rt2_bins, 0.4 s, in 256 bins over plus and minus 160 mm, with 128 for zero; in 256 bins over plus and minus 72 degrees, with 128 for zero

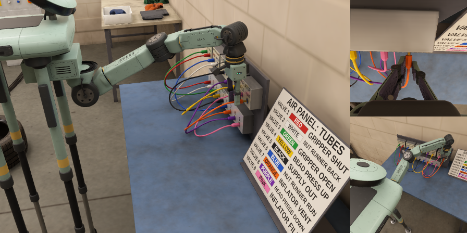R 781 -287 212, 7 0 -100, 2 -100 0, 14. Base. Camera 376 -1401 800, 14 86 -49, 98 -18 -4

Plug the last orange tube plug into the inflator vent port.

0 141 128 128 128 128 128 255 128 128 128
